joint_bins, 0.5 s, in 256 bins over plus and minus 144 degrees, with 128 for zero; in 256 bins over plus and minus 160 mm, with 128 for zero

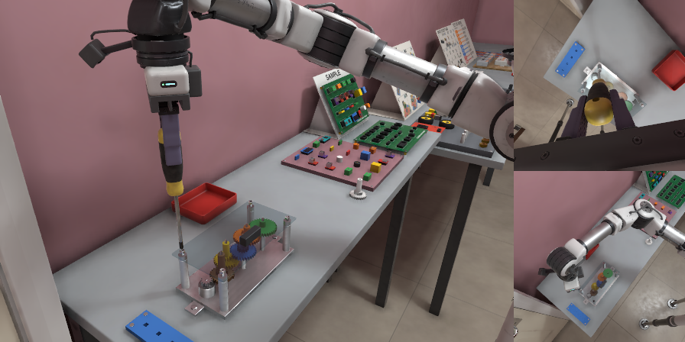R joints -21 105 -76 80 -77 106 -146, 491 498 1058, 0 0 -100, 95 -32 0, 31. Torso joints 590. Base. Camera 12 692 1275, 73 -52 -44, -58 -82 1

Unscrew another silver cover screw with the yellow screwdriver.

128 132 124 127 132 125 182 50 128 128 128 128
